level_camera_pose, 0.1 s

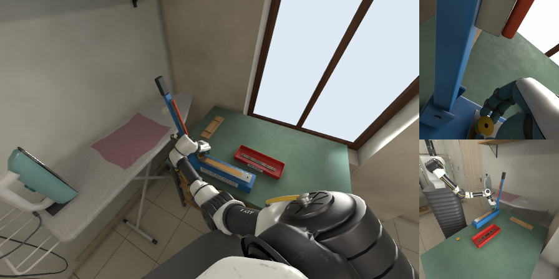R -51 696 539, 0 100 0, 57 0 82, 21, tips 15 28 124, 24 65 125, 5 64 125, -10 42 56, -22 42 51. Base. Head -33 46. Camera 793, 0 72 69, 100 0 0
R487674385500600500557500582021t500500500i500500500m500500500r500500500l500500500 B500500500 E500500

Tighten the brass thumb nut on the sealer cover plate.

R487674385500600499530500595028t499496500i500505500m500505500l501499501
